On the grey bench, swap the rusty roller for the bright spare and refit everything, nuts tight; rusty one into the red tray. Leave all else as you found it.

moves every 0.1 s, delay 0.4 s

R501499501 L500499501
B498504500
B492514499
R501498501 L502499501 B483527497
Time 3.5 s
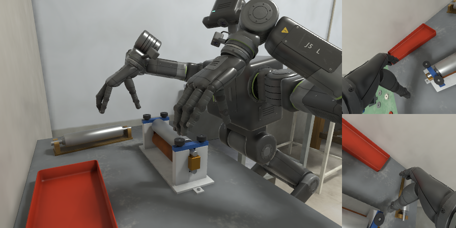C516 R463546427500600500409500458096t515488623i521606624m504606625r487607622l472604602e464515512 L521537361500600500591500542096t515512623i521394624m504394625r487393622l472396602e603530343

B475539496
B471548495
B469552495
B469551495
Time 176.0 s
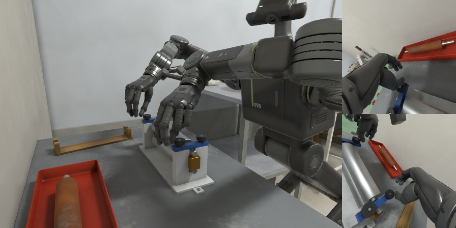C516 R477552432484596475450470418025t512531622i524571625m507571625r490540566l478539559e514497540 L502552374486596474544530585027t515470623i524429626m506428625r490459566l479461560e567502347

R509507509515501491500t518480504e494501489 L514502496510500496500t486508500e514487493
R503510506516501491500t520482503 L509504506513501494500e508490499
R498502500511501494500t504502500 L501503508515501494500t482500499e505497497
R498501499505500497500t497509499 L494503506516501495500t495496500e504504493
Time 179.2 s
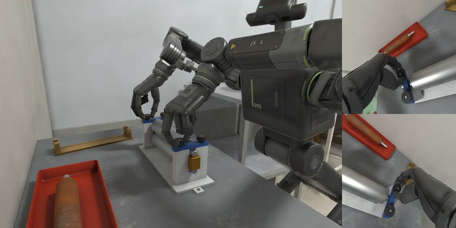C516 R484554435501600500408501460019t514529624i525563625m506563625r490541557l478542551e511489523 L510554380501600499588499548019t516470624i523435625m506437624r490458556l478459551e585499335

Lt496487496i499511497m500501500r500499499
hold
hold
L501499501500500500500
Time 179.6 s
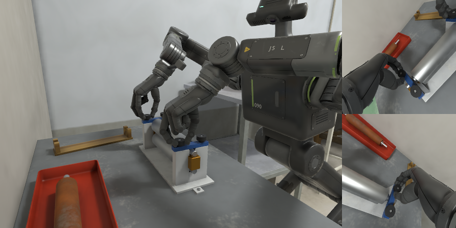C516 R484554435501600500408501461019t514529624i525562625m506563625r490543556l478542551e511489523 L510554379501600499600499508018t515470624i523434626m506439623r490458556l478458551e593504329

hold
Rt507516495i497492497
hold
Rt505510498i498495499m500494498 Lt500493498i500507498
Rt501502500i501499500m500499500 L501499504t503500500i500501500
Rt500499500i501500500m500501500 Lt503502500i500499500m500499500
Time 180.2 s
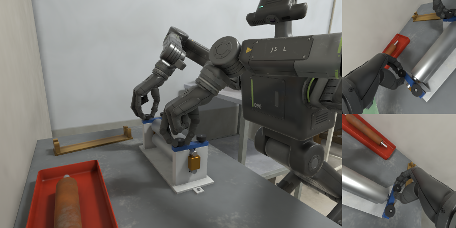C516 R484554435501600500408501461019t514529624i525562625m506563625r490543556l478542550e511489523 L510554379500600499600500507018t513469623i524434626m506440624r490457556l478458551e594504328

Rt500499500i501501500m500501500 Lt503503500i499498500m500498500
R501498501t501498500i500502500m500502500 L501497504501501499500t502503500i500498500m500497500
R501493501t501498500i500503500m500502500 L501492504t502503501i500497500m500496501
R501486502t501493500i499509500m500507500r500498502l500499502 L502485502500500500500t501507501i500493500m500489501r500502502l500501502
R501476507t501488500i499513500m500513499r500499504l500499503 L506476499499498500500t501513501i500489500m501482501r500501503l500501503
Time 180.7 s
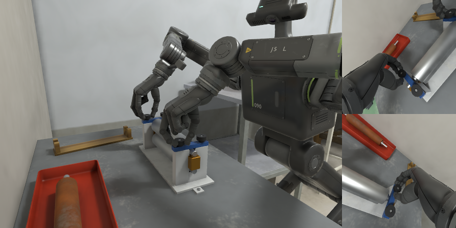C516 R484554435501600500408501461022t513528624i525563626m506565626r490543556l478542550e511489523 L510554379500600499600500507019t512470623i524433626m506440623r490457556l478458551e594504328

R502470516i499512500r500498507l501498506 L513470492500497500500i500492500m501485501r500502507l501503504
R504467529500499501500l501499503 L524467485500496500500m500493501l501501505
R505469537r500500504l500500502 L531469480500495500500r500501503
R505472537r500500502l500500502 L532473481500495500500m500501500r500500502l500500503e533497492
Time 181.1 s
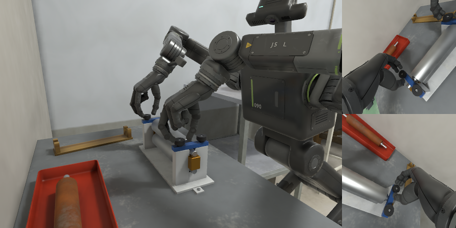C516 R484552435501600500408501461028t514525624i525568626m506568626r490543556l478542551e511488524 L510552379501600500600499506028t514474624i524429626m506434624r490458556l478459551e594504329

R504480530r500500502 L526480484500497500500r500500502e527498495
R502487521 L517487489500498500500l500500502
R501493513r500500502l500500502e507500511 L510493493r500500502
Rr500499501 L504496497
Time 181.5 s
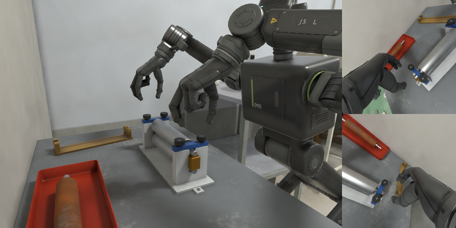C516 R485538447500600500408500460050t515515624i524579626m506580625r490541563l478540556e516487535 L519538373501600500599499513050t515485624i524421626m506420626r490460563l479460557e603501326

Rr500499501
R502499500l501499501
L501499501
hold
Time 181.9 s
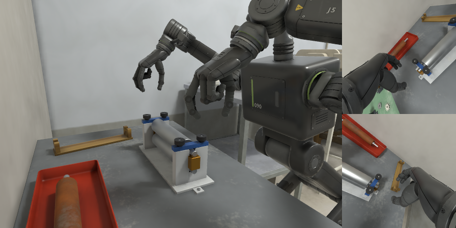C516 R486533455500600500408500460051t515514624i524579626m506580625r490541565l478540558e521489543 L526533369500600500599500515050t515486624i524421626m506421625r490460565l478461559e611501325

hold
hold
hold
hold
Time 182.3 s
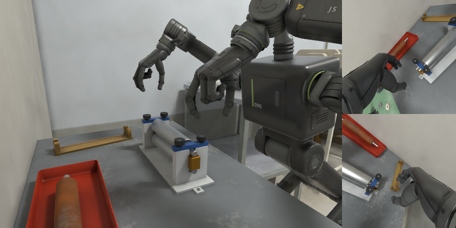C516 R486533455500600500408500460051t515514624i524579626m506580625r490540566l479539560e521488544 L526533368501600500599499515050t515486624i524421626m506421625r490460565l478461559e612501325

hold
hold
hold
hold
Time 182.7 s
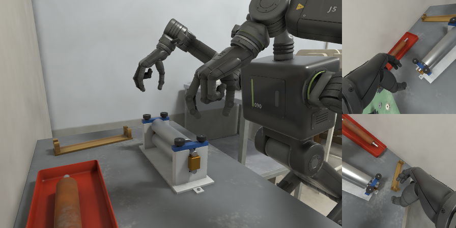C516 R486533455500600500408500460051t515514624i524579626m506580625r490540566l479539560e521488544 L526533369501600500599499515050t515486624i524421626m506421625r490460565l478461559e612500325

done
